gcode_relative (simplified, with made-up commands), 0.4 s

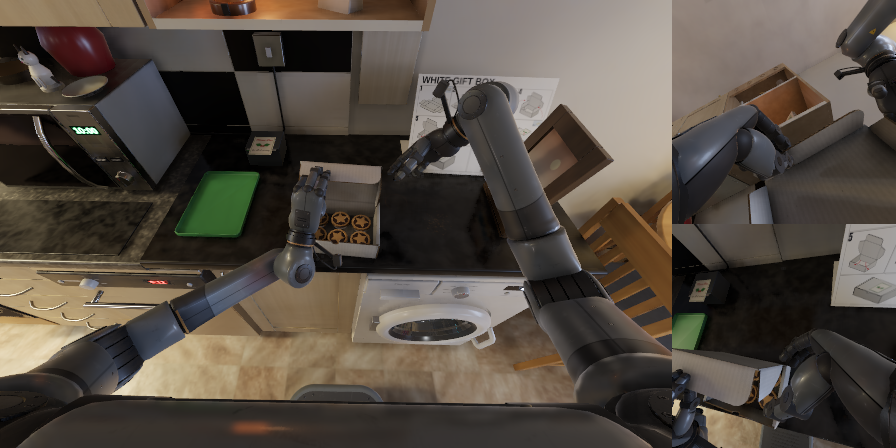R 586 -141 191, -41 68 -61, 79 -7 -61, 66, tips 17 6 124, 27 87 125, 6 88 125, -13 40 67. L 562 35 201, 97 -24 4, 4 -1 -100, 0, tips 17 -39 123, 24 -52 125, 6 -53 123, -14 -43 56. Base. Head 1 52. Camera 124 1 589, 61 1 -79, 1 -100 0

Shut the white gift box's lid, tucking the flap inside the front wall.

T1 G91 G1 X7.5 Y57.6 Z1.2 A-0.5 B-1.4 C-0.4 S63.7
T1 M100 (middle) 0.0 -2.3 0.0
